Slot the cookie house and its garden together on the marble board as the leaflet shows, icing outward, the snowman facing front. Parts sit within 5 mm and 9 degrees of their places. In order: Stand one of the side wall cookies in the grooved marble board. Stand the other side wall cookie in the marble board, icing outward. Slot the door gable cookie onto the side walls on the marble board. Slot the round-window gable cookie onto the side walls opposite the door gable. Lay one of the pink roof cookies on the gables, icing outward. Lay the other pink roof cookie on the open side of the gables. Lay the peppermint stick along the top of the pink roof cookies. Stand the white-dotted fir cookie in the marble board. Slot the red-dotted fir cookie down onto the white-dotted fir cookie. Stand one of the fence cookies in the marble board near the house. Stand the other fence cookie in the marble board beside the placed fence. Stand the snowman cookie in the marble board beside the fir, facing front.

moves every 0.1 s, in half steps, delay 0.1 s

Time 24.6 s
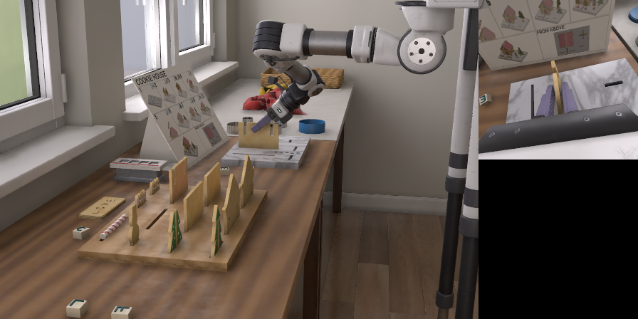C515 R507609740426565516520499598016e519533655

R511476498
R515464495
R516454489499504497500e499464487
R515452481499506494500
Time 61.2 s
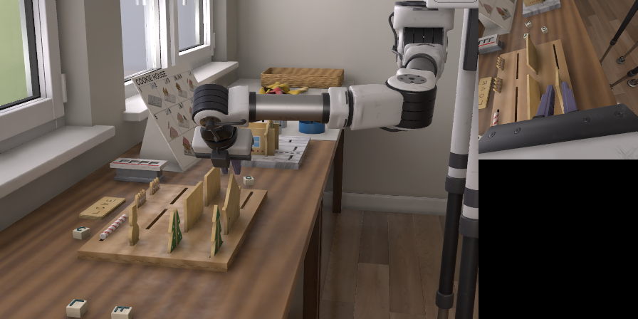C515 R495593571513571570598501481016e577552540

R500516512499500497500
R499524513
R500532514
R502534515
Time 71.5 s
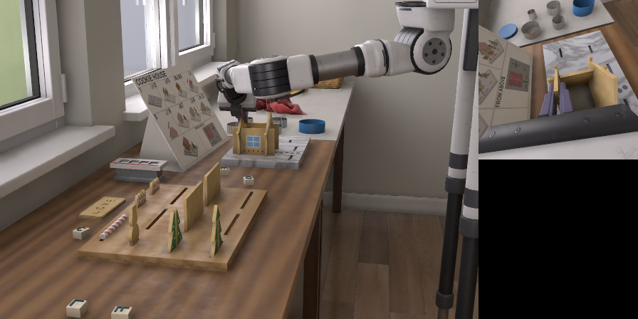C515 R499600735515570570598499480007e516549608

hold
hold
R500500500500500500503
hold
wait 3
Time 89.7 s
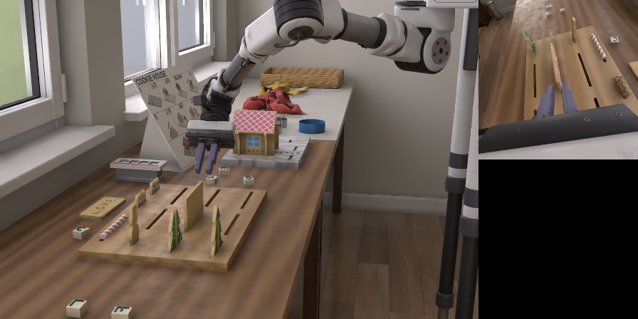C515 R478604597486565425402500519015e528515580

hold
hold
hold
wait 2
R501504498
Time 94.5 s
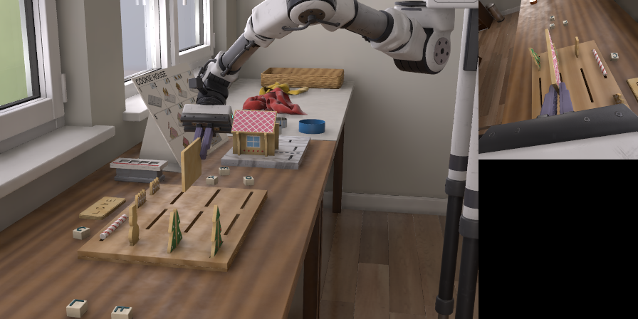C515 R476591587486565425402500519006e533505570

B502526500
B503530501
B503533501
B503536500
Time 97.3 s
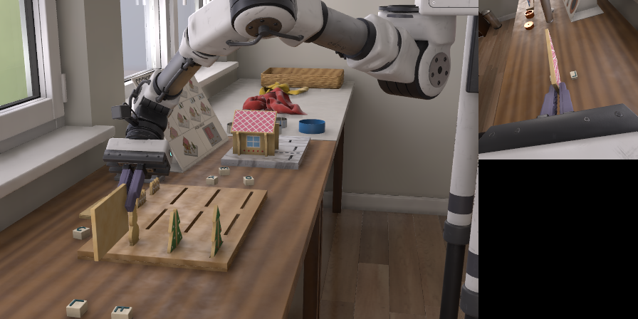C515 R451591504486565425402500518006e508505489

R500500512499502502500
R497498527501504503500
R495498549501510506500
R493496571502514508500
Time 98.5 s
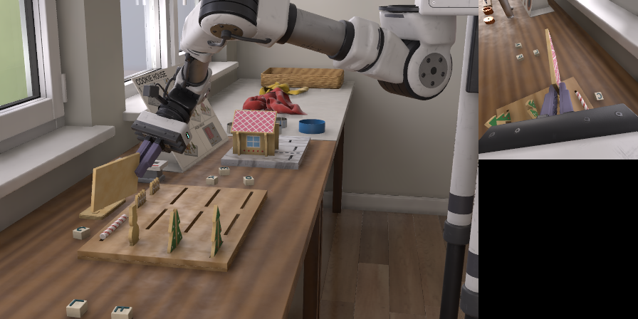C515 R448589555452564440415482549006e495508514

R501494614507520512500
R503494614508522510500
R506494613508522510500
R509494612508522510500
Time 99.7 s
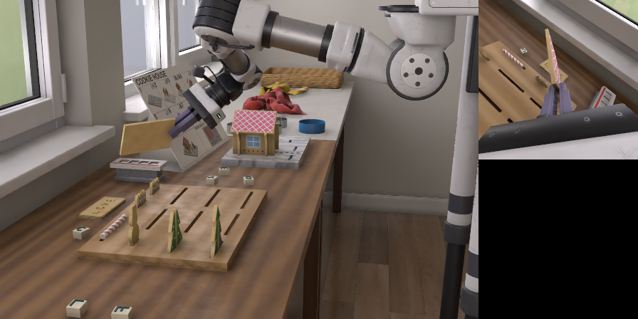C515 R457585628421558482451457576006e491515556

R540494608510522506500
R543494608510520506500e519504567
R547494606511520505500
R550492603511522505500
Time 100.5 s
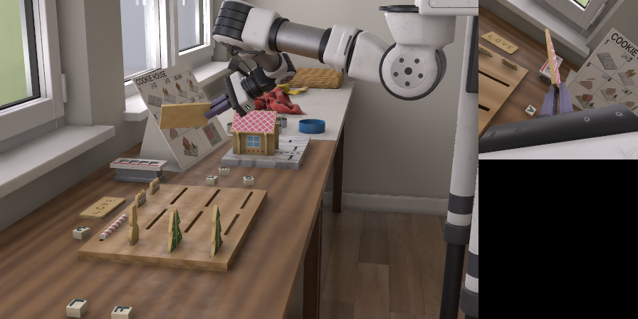C515 R478582672417553516478442578006e500520583

R561492598512520503500e534508558
R564494597511520502500e537510557
R565494596511520502500
R566494594511520502500
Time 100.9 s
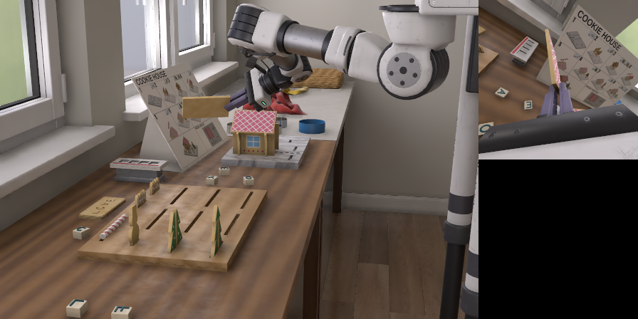C515 R489581691419550530489436576006e506522592

R567494592512522500500
R568494591512522500500
R568498591512520500500e549514550
R570502592512520500500
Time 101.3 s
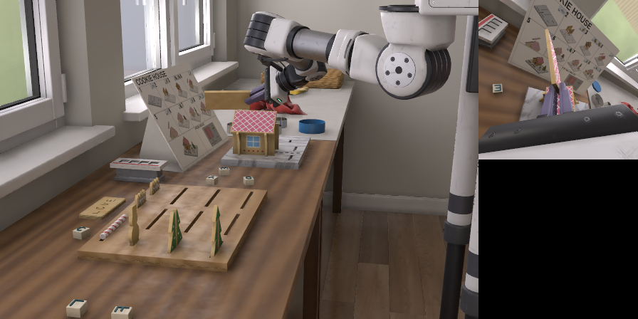C515 R505580713425546548502429570006e517527605

R569510589512520500500
R564520581510518499500
R554534568507514500500
R543542551507512500500
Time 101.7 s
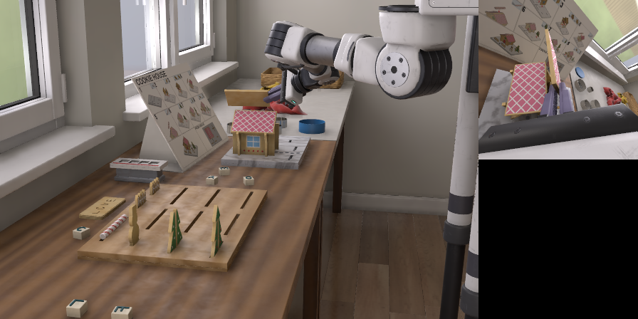C515 R519584731432542560510424565006e529534615

R525542532
R511536516503504499500
R504522505
R500510500
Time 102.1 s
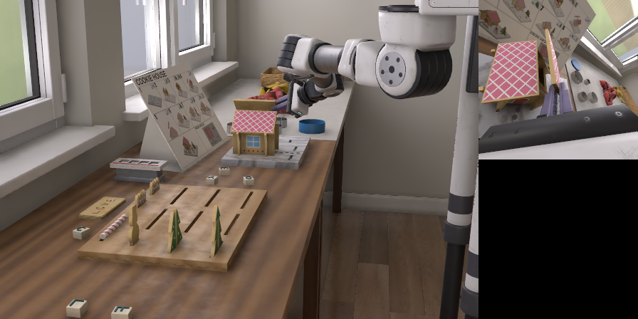C515 R522592736434541563512423562006e533540617

hold
R500502500
hold
hold
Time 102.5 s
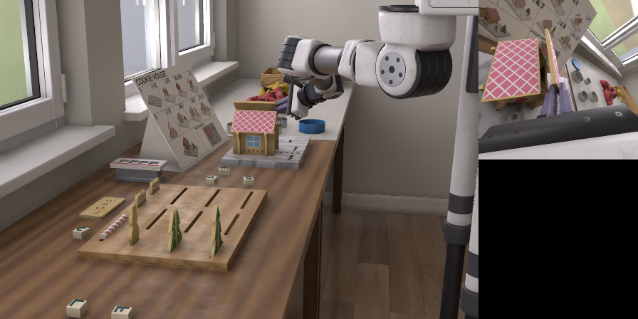C515 R522592736435541563512423562006e533540617

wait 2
R503502499
R506504499
R507506500499500502500
R507506500
R506508499
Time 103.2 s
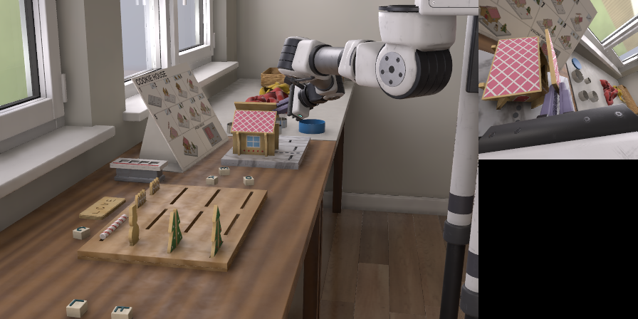C515 R523593735434541563512423563006e534541618

R503510499
R502510501
R502510501
R500512500
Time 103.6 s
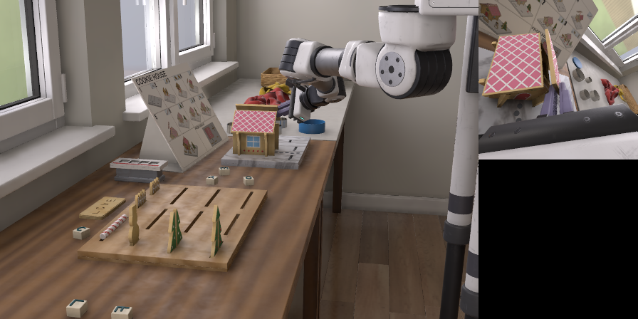C515 R524595736434541563512423563006e535542618

R498512499e503502502
R498510499e503498502
R500508500
R502508501
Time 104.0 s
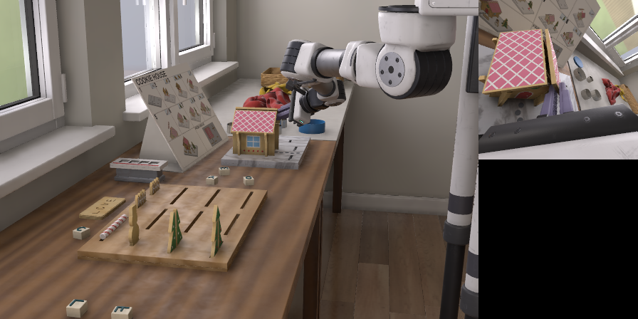C515 R524597735434541563512423563006e535542618

R500506500
R500504500
hold
hold
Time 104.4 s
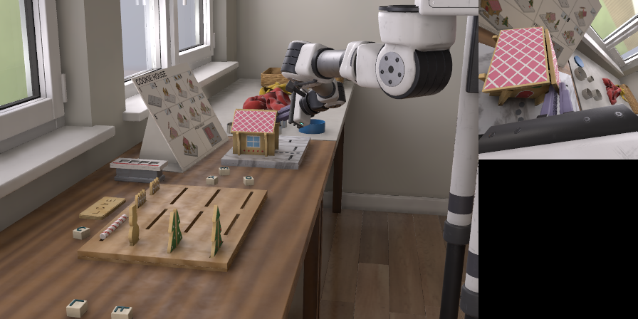C515 R524599735434541563512423563006e536543618

R500500500
hold
hold
R500500500500502500503
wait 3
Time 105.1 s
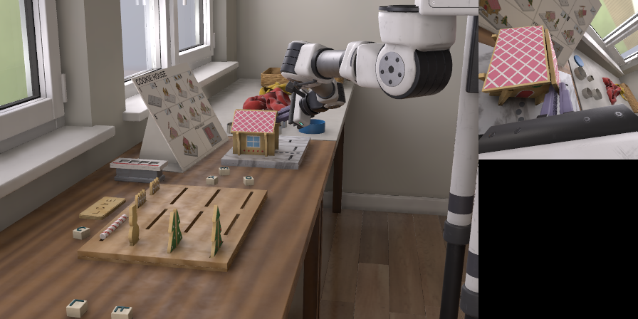C515 R524599736435541564513423563006e535543618

hold
hold
hold
R500500500500500500507
hold
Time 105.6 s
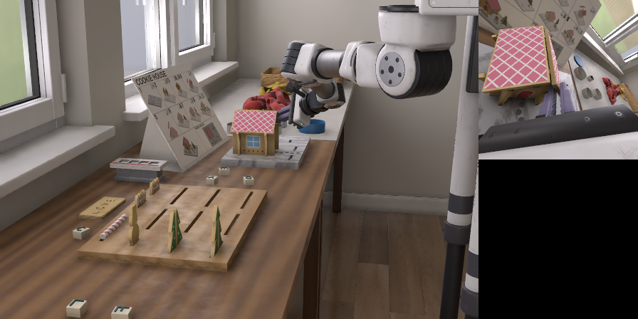C515 R524599735435541564513423563015e535543618

hold
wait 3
R506500499
R511500498
R524500496
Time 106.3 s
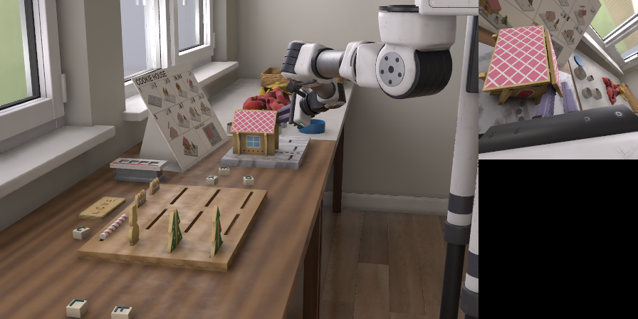C515 R525599735435541564513423563016e535543618

R533496493
R537484486499498502500
R532470480499496502500
R511456471497492501500
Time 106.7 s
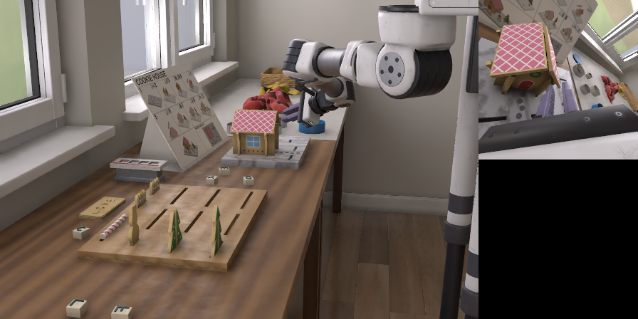C515 R532595732434541563513424563016e536541619

R484450461494488501506
R455456448492484502500
R438472434490482501500e454462471
R425492424488478500500
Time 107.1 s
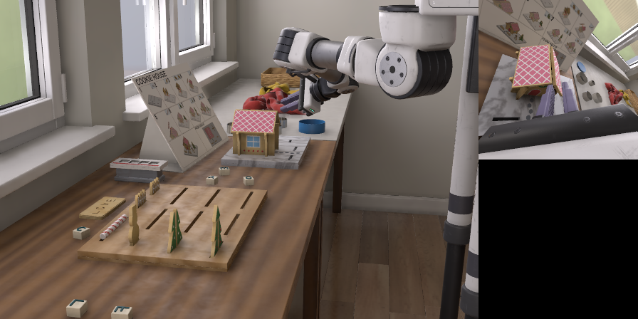C515 R525587722427543553506427568022e528533614

R422504417486476500500
R421512416486474500500
R420514413487474499500
R421516412485474498500
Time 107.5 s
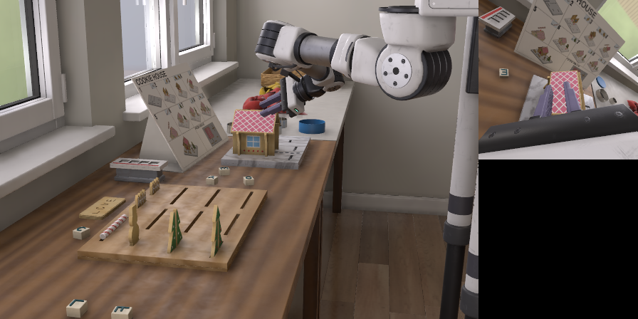C515 R508588704420548535493434575022e518531606

R423514413485474498500e462492464
R426514412488474497500e463492462
R427514411488474497500e464492460
R428514409486474496500
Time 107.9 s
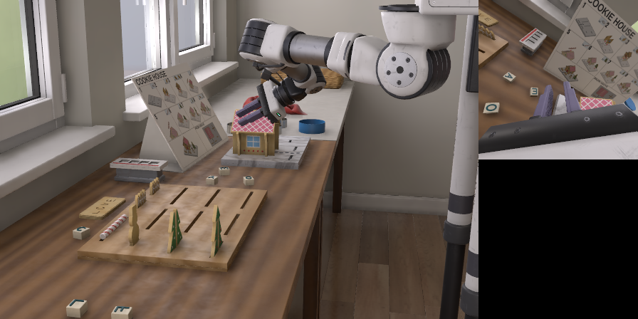C515 R492591684416552515478442578022e509529598

R428514409486474496500
R430514408487474494500
R433514408485474493500
R434514406485472493500
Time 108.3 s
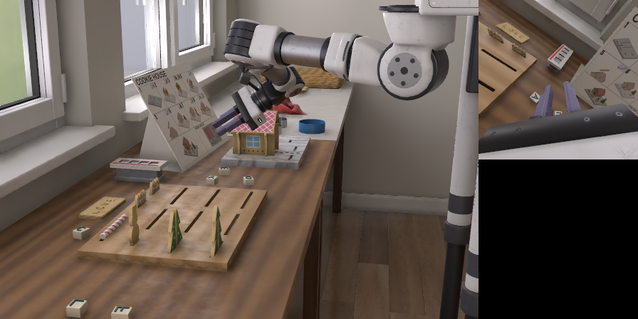C515 R477594665418556493460451578022e502529588

R437514405488472492500
R441514403488474492500
R442514401487474491500
R442516401488472490500
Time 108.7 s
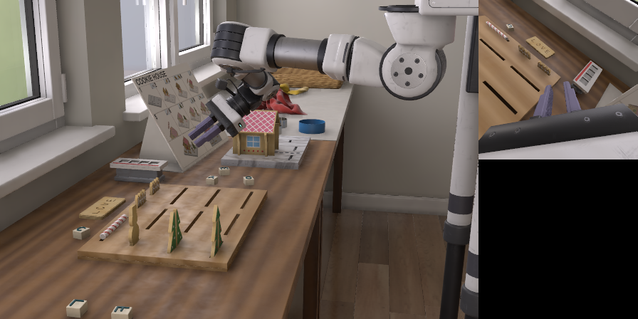C515 R464597644424559472443461572022e496530577

R445514401489472491500
R450514399490472489500e481500452
R451514398490472489500
R451514398490472489500
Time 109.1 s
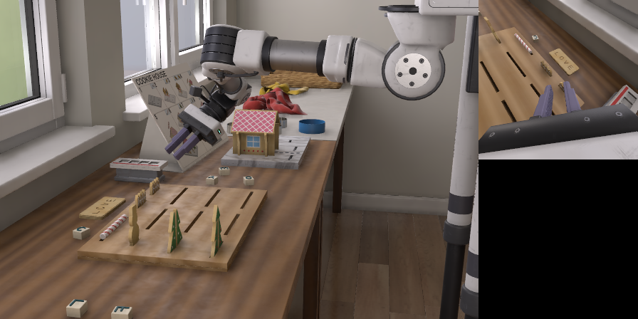C515 R453600622437562453426471561022e492531566

R454516397491472487500
R457514399492472486500
R459512398492472486500
R460514399492472486500
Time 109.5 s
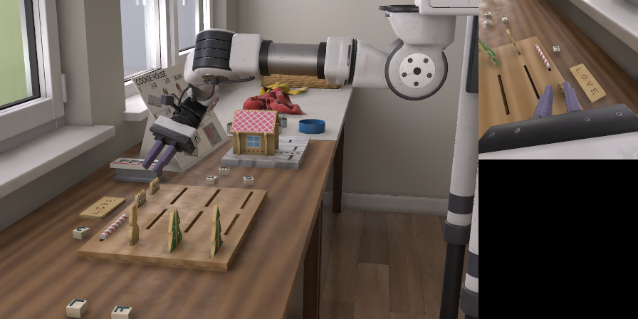C515 R444604600455564438413483546022e489533555

R461514397492472486500
R463516398494472487500
R465518402494474487500
R470524412496478488500
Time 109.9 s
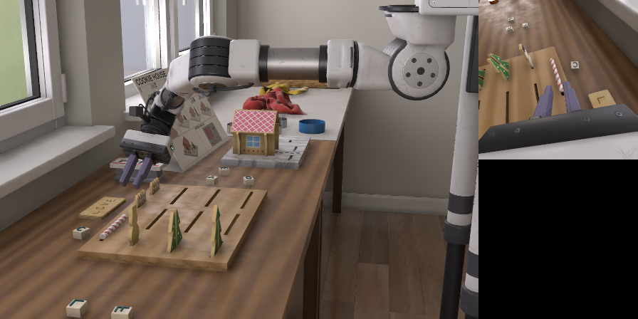C515 R436607578475565428404494528022e488536546

R475530427498482492500
R483532449499488494500
R491530470
R495520485
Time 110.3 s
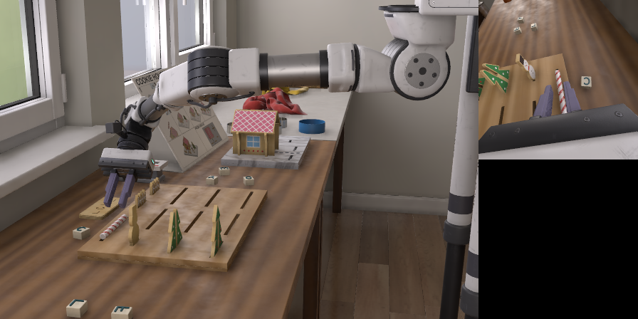C515 R432614567485565425402499519022e487540542

R499510494500500500500
hold
hold
hold
hold
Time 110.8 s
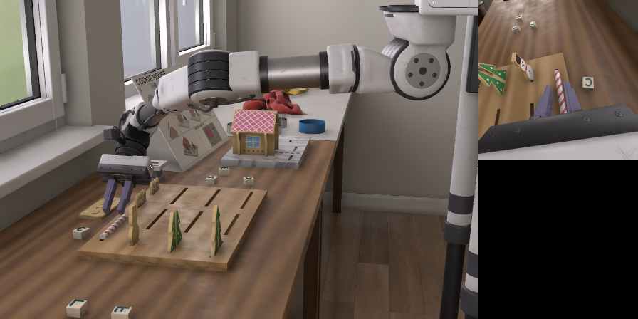C515 R432615566485565425402499519022e487541542

hold
R500504500
R500510500
R501518498
R500524496498502499500
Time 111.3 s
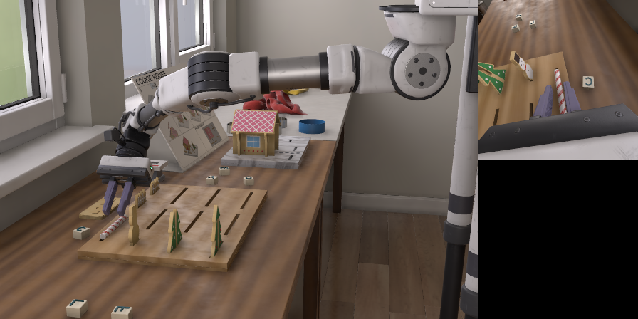C515 R432617566485565425402499519022e488542542

R499528494
R500526493
R499518494
R499508497
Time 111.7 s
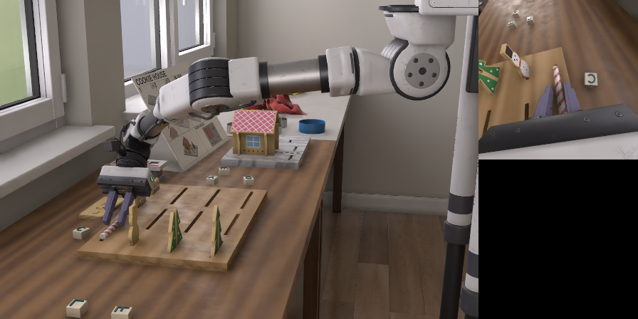C515 R432622564485564425402500519022e488545542

hold
R501502498500500500488
hold
R500500500
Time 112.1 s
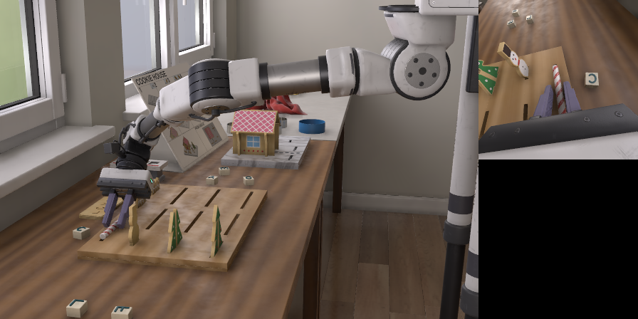C515 R432622564485564425402500519022e488545542

hold
hold
R500500500500500500497
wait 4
R500498500
R500494500
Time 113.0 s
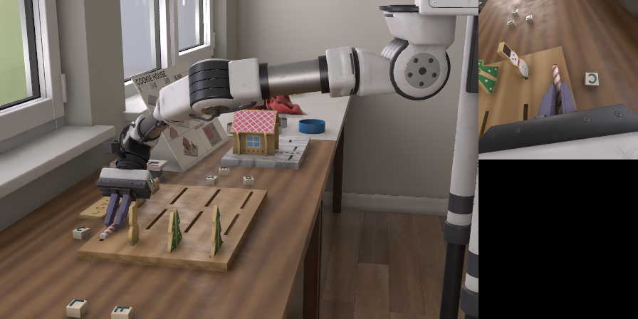C515 R432622564485564425402500519012e488545542

R500486500
R500480500
R500470500
R500462500
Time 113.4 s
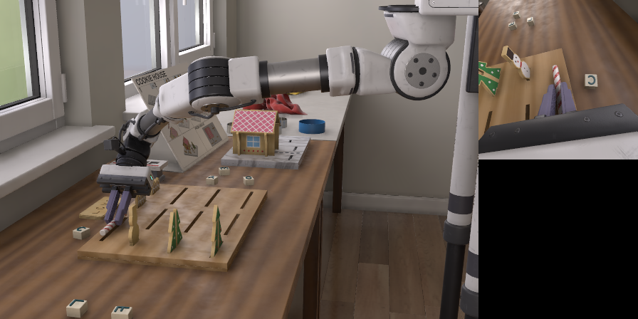C515 R432619564485564425402500519012e488542541

R500460500
R500462500
R500472500
R500482500
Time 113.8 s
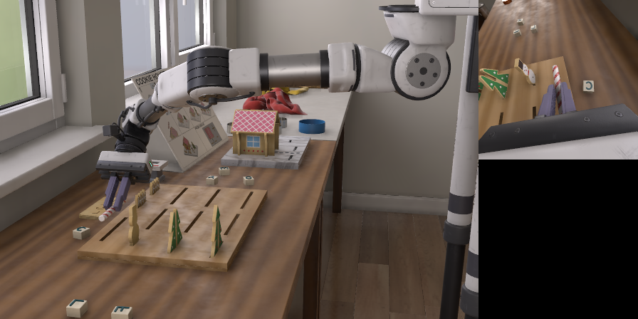C515 R432611564485565425402500519012e487537540

hold
hold
R500500500
hold
hold
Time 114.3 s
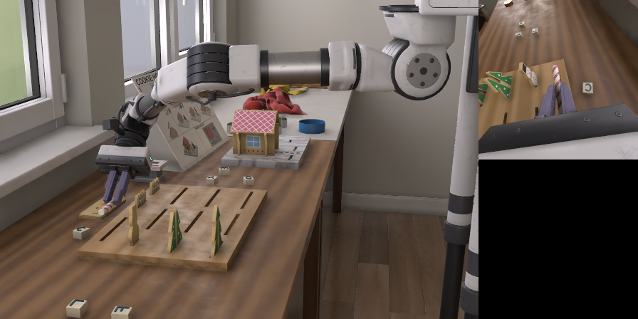C515 R432609564485564425402500519012e487537539

B500497500
B499493500
R500500500 B499488500
B499484500
B498479500
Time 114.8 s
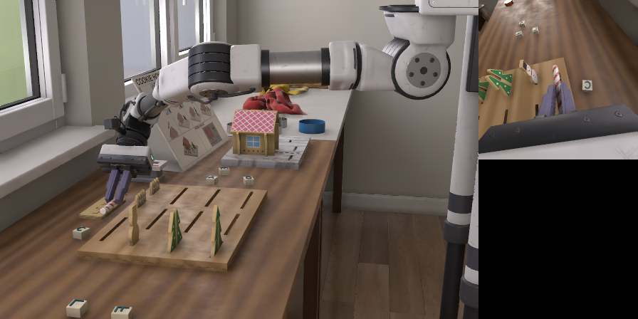C515 R433609568485564425402500519012e488537544

B498475500
B498471500
B497468501
B497464501
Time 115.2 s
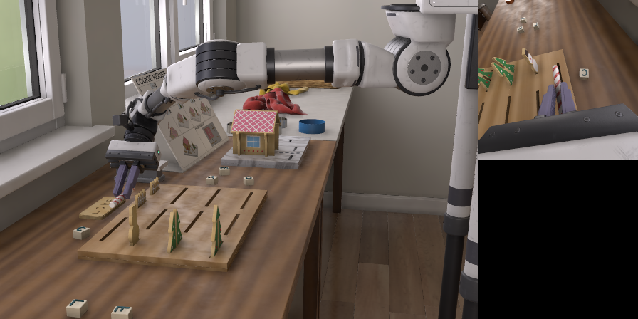C515 R436609578485564425402500519012e492537555

B497462500
B497460500
B496458500
B496456501
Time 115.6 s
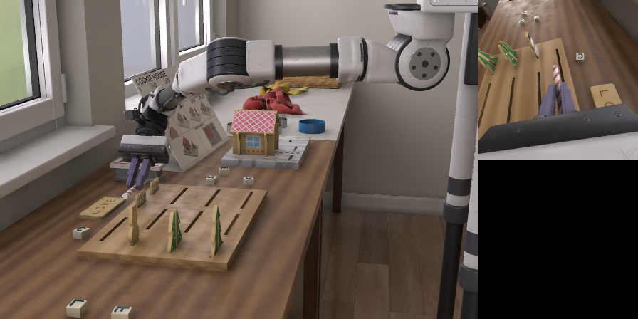C515 R440609594485564425402500519012e497537571

B496456501
B497456500
B497457500
B497457500
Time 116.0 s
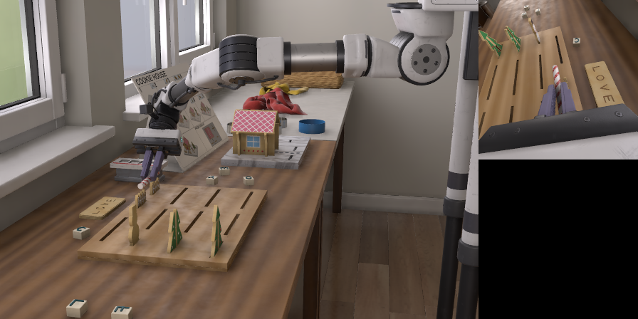C515 R446609612485564425402500519012e502537590

B496459501
B496461500
B497463500
B498466500
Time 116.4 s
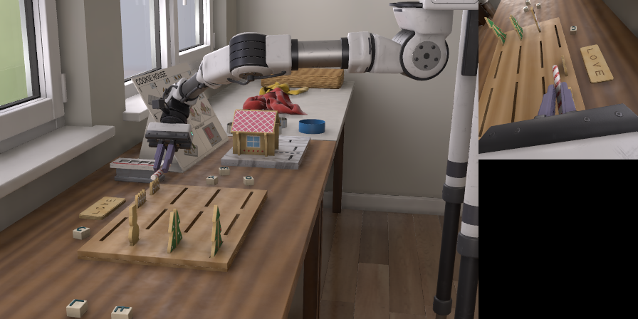C515 R451609629485564425402500519012e506537606

B498470501
B498474501
B498478500
B498482500
